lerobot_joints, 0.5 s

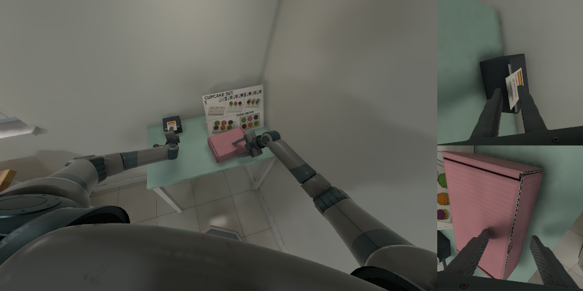R joints 35 18 -50 81 56 -61 -94, 641 4 73, 19 56 -81, -70 -50 -51, 75. L joints 32 44 -71 83 -28 -62 21, 703 452 80, 83 42 -37, 33 17 93, 28. Torso joints 931. Base. Head 11 54. Camera 127 16 825, 57 12 -82, 20 -98 0
{"right_j1.pos": 34.8, "right_j2.pos": 18.4, "right_j3.pos": -50.1, "right_j4.pos": 80.5, "right_j5.pos": 56.4, "right_j6.pos": -61.0, "right_j7.pos": -94.3, "right_grip.pos": 58, "left_j1.pos": 31.9, "left_j2.pos": 44.2, "left_j3.pos": -71.2, "left_j4.pos": 83.0, "left_j5.pos": -27.6, "left_j6.pos": -61.6, "left_j7.pos": 20.6, "left_grip.pos": 22, "t1.pos": 930.5, "forward.pos": 0.0, "left.pos": 0.0, "turn_left.pos": 0.0, "pan.pos": 11.5, "tilt.pos": 54.5}

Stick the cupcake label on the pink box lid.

{"right_j1.pos": 35.0, "right_j2.pos": 18.3, "right_j3.pos": -50.2, "right_j4.pos": 80.2, "right_j5.pos": 56.5, "right_j6.pos": -61.3, "right_j7.pos": -94.2, "right_grip.pos": 58, "left_j1.pos": 32.6, "left_j2.pos": 43.5, "left_j3.pos": -70.9, "left_j4.pos": 80.9, "left_j5.pos": -27.1, "left_j6.pos": -60.5, "left_j7.pos": 20.4, "left_grip.pos": 0, "t1.pos": 930.4, "forward.pos": 0.0, "left.pos": 0.0, "turn_left.pos": 0.0, "pan.pos": 11.4, "tilt.pos": 54.5}
